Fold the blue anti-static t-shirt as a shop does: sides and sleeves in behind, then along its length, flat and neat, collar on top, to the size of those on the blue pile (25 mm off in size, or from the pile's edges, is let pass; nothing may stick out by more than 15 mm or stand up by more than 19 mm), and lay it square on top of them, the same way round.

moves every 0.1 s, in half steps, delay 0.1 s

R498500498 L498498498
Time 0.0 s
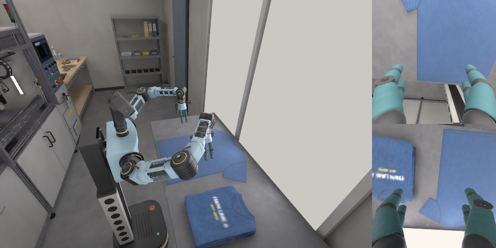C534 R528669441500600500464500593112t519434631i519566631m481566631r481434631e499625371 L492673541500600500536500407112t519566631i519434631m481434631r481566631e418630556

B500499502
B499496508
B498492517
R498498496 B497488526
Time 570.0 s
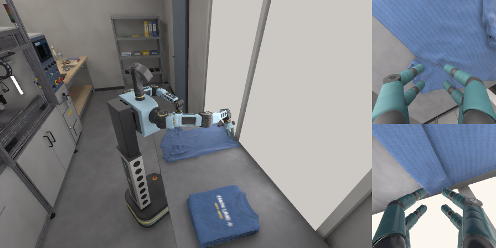C534 R599715547537593495513500599028t519478631i519522631m481522631r481478631e532644487 L485714578500600500462500408036t518526631i519474631m481474631r481526632e426649623

B508487576
B508488572
B507489566
B506490559
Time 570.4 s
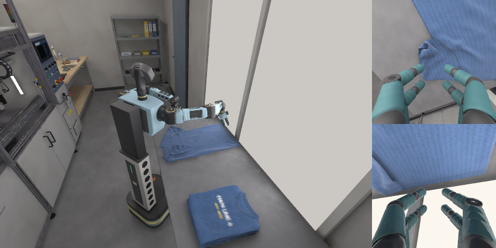C534 R593715587537593503490500600028t519478631i519522631m481522631r481478631e541644514 L475714591500600500483500401036t518526631i519474631m481474631r481526632e407649622

B505491552
B504492543
B503494534
B503496524
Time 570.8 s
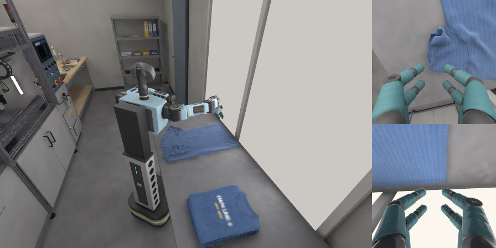C534 R585715612536593509476500597028t519478631i519522631m481522631r481478631e544644533 L467714599500600500498500400036t518526631i519474631m481474631r481526632e394649619

B502497513
hold
hold
hold
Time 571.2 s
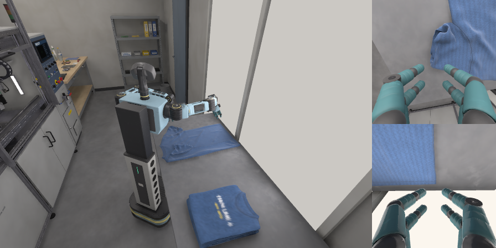C534 R582715617536593510472500596028t519478631i519522631m481522631r481478631e545644539 L465714601500600500502500400036t518526631i519474631m481474631r481526632e391649617

hold
hold
hold
hold
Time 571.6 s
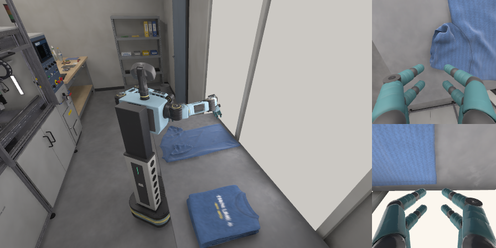C534 R582715617536593510472500596028t519478631i519522631m481522631r481478631e545644539 L465714601500600500502500400036t518526631i519474631m481474631r481526632e391649617

hold
R500504500 L498506500t500503500i500497500m500497500r500504500
R504510504 L500514502498500500500
R508518506500500498500 L502524506
R510522507 L504528506498500500500
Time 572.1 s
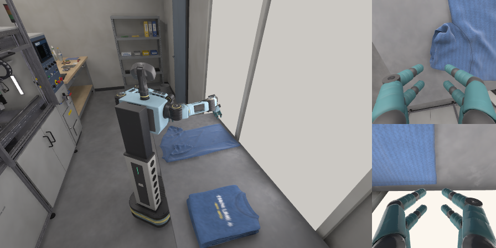C534 R583716617536593510472500596028t519478631i519522631m481522631r481478631e544644540 L465715601500600500501500400040t518528631i519472631m481472631r481528632e391649617

R512524507502500496500 L504532506498500498500
R512528507502502496500 L504534506496502498500
R512530505502502496500 L502538506
R512532505 L502538506496500500500
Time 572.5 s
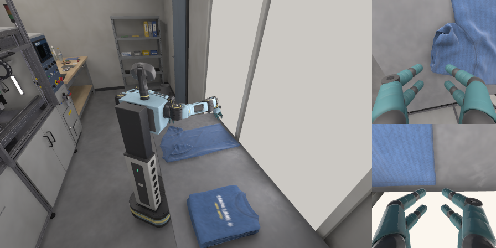C534 R586721619537592510473500596028t519478631i519522631m481522631r481478631e542647543 L467721602500600498501498400041t518529631i519471631m481471631r481529632e392652617

R512532505502500496500 L500540502496500500500
R512534503 L500540500
R510534502 L498540500
R508532502 L498538500
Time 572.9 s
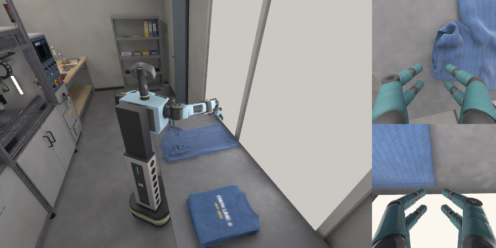C534 R588727620539592511473500596028t519478631i519522631m481522631r481478631e539652547 L467728603499600495501495400041t518529631i519471631m481471631r481529632e393656616

R502530500 L498536500500500498500
R500528498 L496534498
R496526496 L498528498
R496520498 L498522498
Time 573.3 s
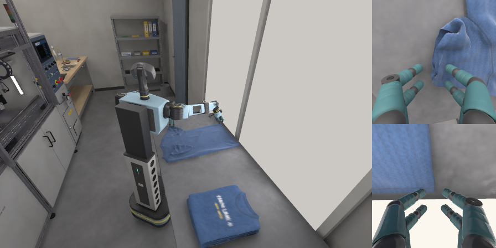C534 R590733621539591511473500596028t519478631i519522631m481522631r481478631e535656550 L467735603500600495501495400041t518529631i519471631m481471631r481529632e394659615

R496512498 L498514498
hold
R496500496
hold
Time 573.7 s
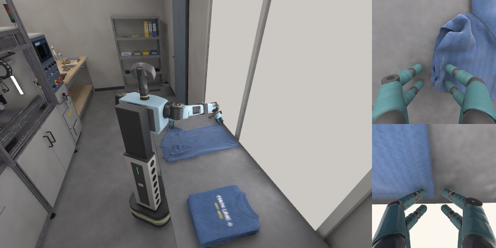C534 R590736621539591511473500596028t519478631i519522631m481522631r481478631e533659552 L467738603500600495501495400041t518529631i519471631m481471631r481529632e394661614

hold
R498500494t500505500i500495500m500494500r500505500 L498500496t500495500i500505500m500505500r500494500
R498500490 L498500494
R499500488t500505500i500495500m500494500r500505500 L498500492t500495500i500505500m500505500r500494500
R499500488t500505500i500495500m500494500r500505500 L500500492t500495500i500505500m500505500r500494500
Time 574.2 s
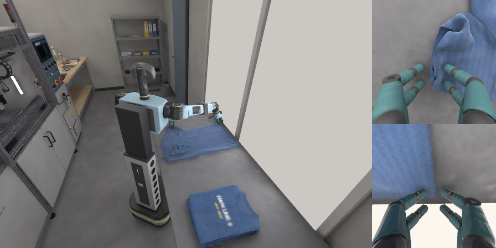C534 R590736620539591511473500596022t518481631i519519631m481518631r481481631e534659551 L467738602500600495501495400035t518525631i519474631m481474631r481526632e394661614

R499500486t500504500i500495500m500494500r500505500 L500500492t500495500i500505500m500505500r500494500
R499500486t500504500i500495500m500494500r500505500 L498500492t500495500i500505500m500505500r500494500
R499500488t500504500i500495500m500494500r500505500 L498500490t500495500i500505500m500505500r500494500
R501500488t500504501i500495500m500494500r500505500 L498500490t500495500i500505500m500505500r500494500
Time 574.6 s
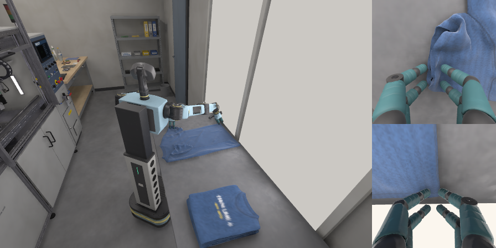C534 R590736619539591511473500596011t518487631i519515631m481512631r481486631e536658549 L467738601500600495501495400023t518519631i519480631m481479631r481519632e394661614

R500500490t500504501i500495500m500494500r500505500 L498500492t500495500i500505500m500505500r500494500
Rt500504500i500495500m500494500r500505500 L498500492t500495500i500505500m500505500r500494500
Rt500505500i500494500m500494500r500505500 L500500492t500495500i500505500m500505500r500494500
Rt501505500i500494500r500505500 L500500492t500495500i500505500m500505500r500494500
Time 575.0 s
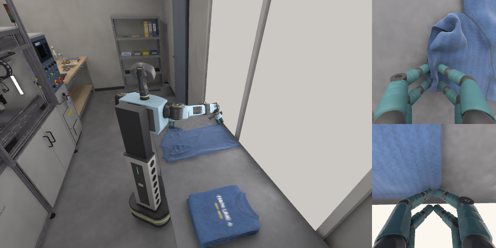C534 R591736618539591511473500596002t518493631i519510632m481505632r481491631e538657547 L467738600500600495501495400012t518513631i519485631m481485631r481513632e394661614

Rt501506500i500493499m500495499r500507499 L498500492t500494500i500505500m500505500r500494499
Rt501502499i500492499r500508499 L498500492t500494500i500505500m500506500r500493499
Rt500508496i500488495m500488494r500511495 Lt500494500i500505500m500506500
Rt500519490i500472484m500472483r500527484 Lt500493499i500506499m500507499r500494499
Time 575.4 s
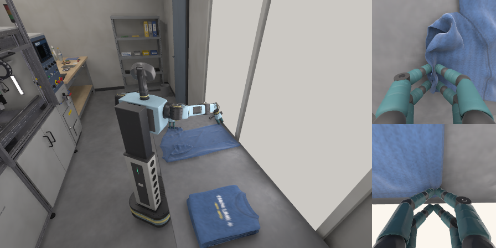C534 R590735617539591511473500596000t518494632i519509633m481505633r481493633e538657547 L467737598500600495501495400002t518508632i519489632m481489632r481508632e395661614

Rt500527482i500461470m500460468r500538470 Lt500497499i500503499m500503499r500493499
Rt500528480i500459466m500457463r500541465 Lt500491495i500513494m500513494r500488494
Rm500458463 Lt500480489i500529484m500529483r500472483
Lt500472481i500540471m500541470r500461469
Rt500526482 Lt500469479i500543467m500543466r500459466
